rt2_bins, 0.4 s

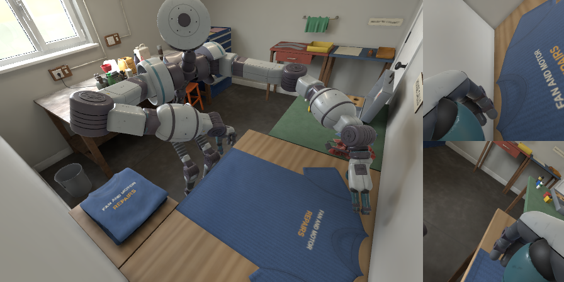R 458 -37 95, 0 0 -100, -28 96 0, 64, tips 21 16 153, 30 100 155, 6 100 154. L 1037 125 91, 27 8 -96, -55 83 -9, 64, tips 21 -16 153, 30 -100 155, 6 -101 155. Base. Camera 1077 -549 797, -64 44 -63, 61 78 -8

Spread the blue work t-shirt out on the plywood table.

0 128 126 94 130 129 128 117 128 128 128 128 128 128 128 128 128 137 130 94 131 134 127 118 128 128 128 128 128 128 128 128 128 128 128 128
